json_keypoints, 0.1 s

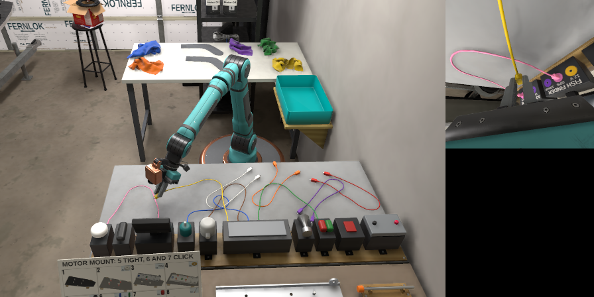R 809 -342 92, 45 -36 -82, 62 79 -1, 13. Camera 1807 1 1209, -76 -6 -65, -9 100 1
{"arm": {"points": [755.7, -298.2, 190.6, 799.2, -354.7, 92.6, 819.6, -328.6, 92.2]}}

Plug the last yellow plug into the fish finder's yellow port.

{"arm": {"points": [784.6, -293.9, 189.2, 848.0, -324.9, 91.7, 854.1, -305.7, 91.6]}}
